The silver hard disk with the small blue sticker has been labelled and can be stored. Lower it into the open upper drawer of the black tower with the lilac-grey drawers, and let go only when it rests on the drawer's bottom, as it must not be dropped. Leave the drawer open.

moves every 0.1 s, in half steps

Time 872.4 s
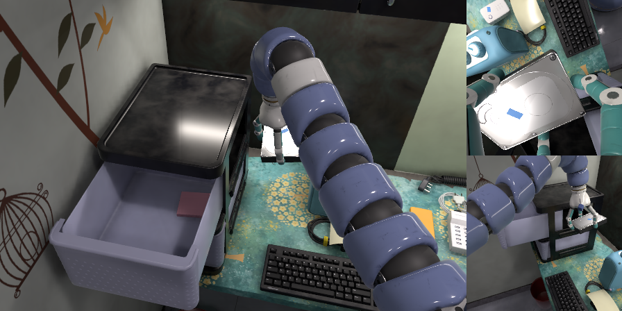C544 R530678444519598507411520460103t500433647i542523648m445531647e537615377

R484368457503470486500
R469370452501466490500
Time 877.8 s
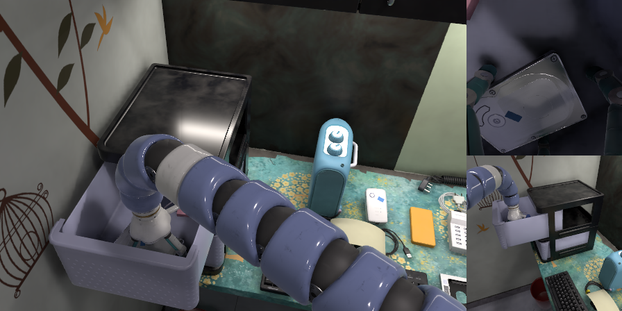C544 R457713386504600498511497401136t500424647i562535647m430540647e502622345

Rm507497500
R502488498
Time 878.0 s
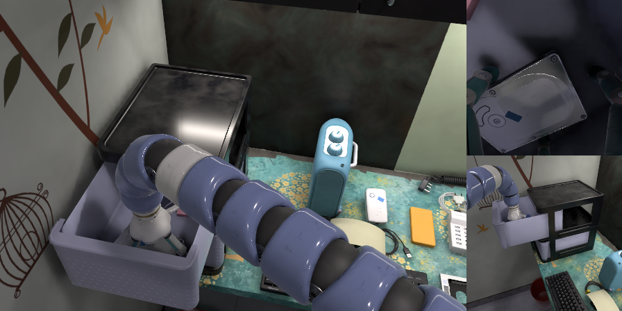C544 R458713386504600498511497401131t500427646i563536647m435537647e502622345

R502466498
R500438498500504500500
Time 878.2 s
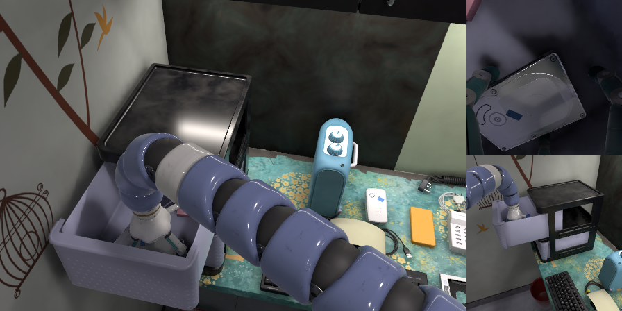C544 R458711386504600498511497401130t500427646i563536647m437536647e502621345

R494408498502510500500
R488386499502520502500
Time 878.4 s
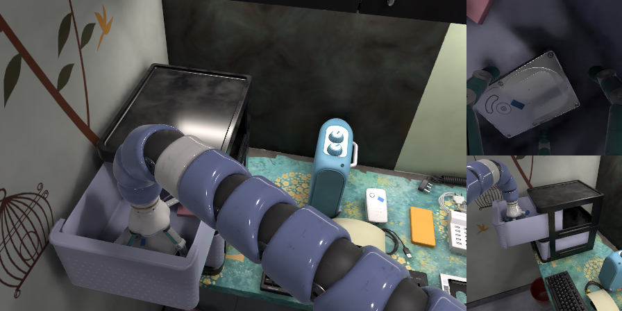C544 R458707386504600498510497401130t500427646i563536647m437536647e503617344

R488372497500528504500
R492364494498536506500
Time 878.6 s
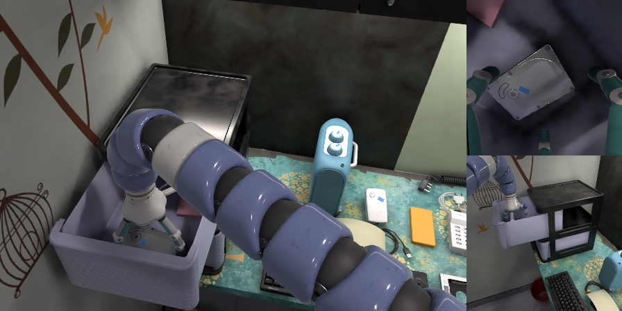C544 R456694386503600498502498400130t500427646i563536647m437537647e503612343

R496364492498536506500
R501366488496534506500
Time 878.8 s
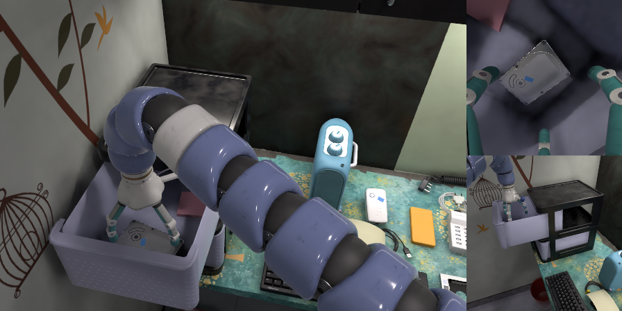C544 R455683385500600497491497400130t500427646i563536647m437537647e504606342

R506364494496530506500
R510370497494526508500
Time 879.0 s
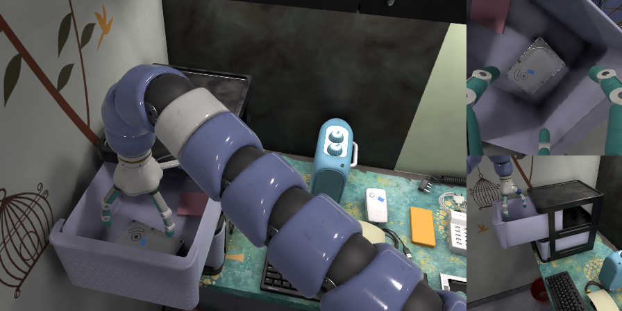C544 R455671384497600497482496402130t500427646i563536647m437537647e505600341

R512386503494520506500
R512412507496514506500
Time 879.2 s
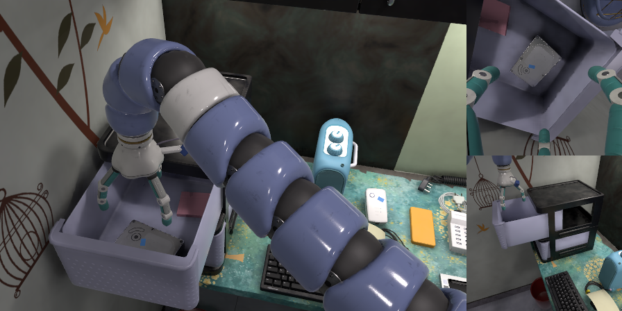C544 R456661384494600496476494403130t500427646i563536647m437537647e507595341

R510448505498508502500
hold
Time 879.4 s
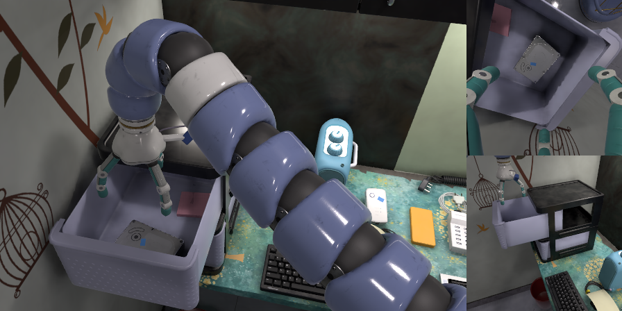C544 R457655385493600495473493404130t500427646i563536647m437537647e508592342

hold
R502498498
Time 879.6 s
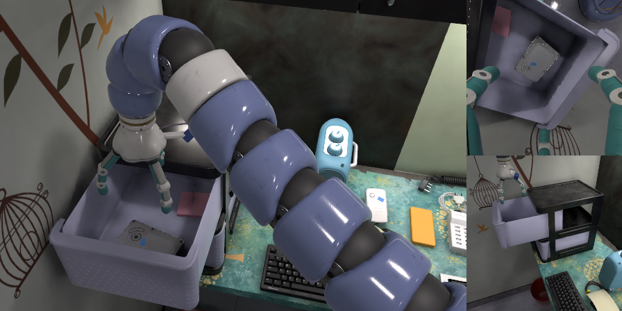C544 R457654385493600495472493404130t500427646i563536647m437537647e508591342

hold
hold
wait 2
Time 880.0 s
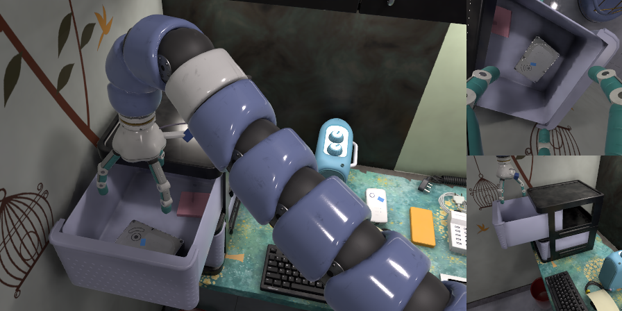C544 R457654385493600495472493404130t500427646i563536647m437537647e507591342

R502500498
hold
hold
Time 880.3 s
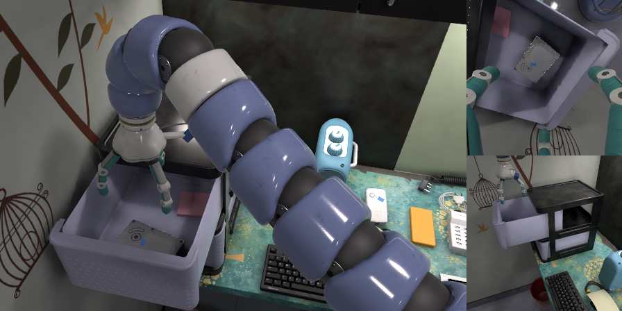C544 R457654385493600495472493404130t500427646i563536647m437537647e507591342

hold
hold
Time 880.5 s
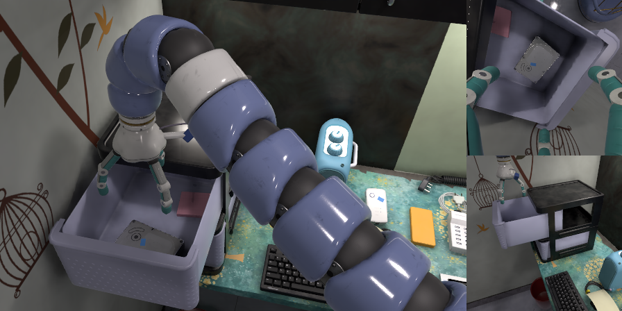C544 R457654385493600495472493404130t500427646i563536647m437537647e507591342

hold
hold
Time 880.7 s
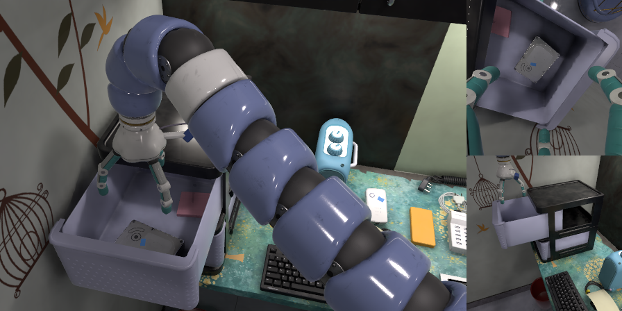C544 R457654385493600495472493404130t500427646i563536647m437537647e507591342

hold
hold
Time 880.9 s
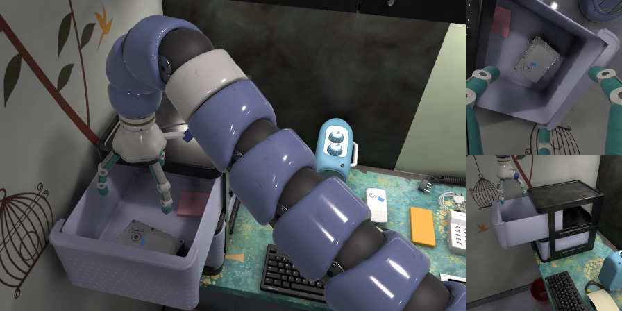C544 R457654385493600495472493404130t500427646i563536647m437537647e507591342

done
